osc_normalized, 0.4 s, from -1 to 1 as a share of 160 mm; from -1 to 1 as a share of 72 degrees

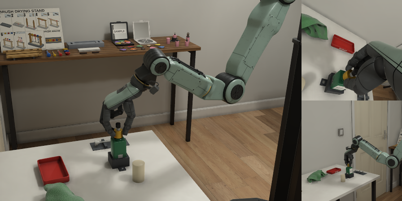R 677 215 125, 0 0 -100, 100 -6 0, 19, tips 21 36 148, 32 74 150, 7 74 149, -13 51 68. Camera 720 1358 685, -12 -92 -37, -99 12 2

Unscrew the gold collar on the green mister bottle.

[0.000, 0.003, 0.001, 0.000, -0.002, 0.456, 0.92, 0.000, 0.006, -0.006, 0.000, 0.000, 0.000, 0.000, 0.000, 0.000, 0.000, 0.000, 0.000]
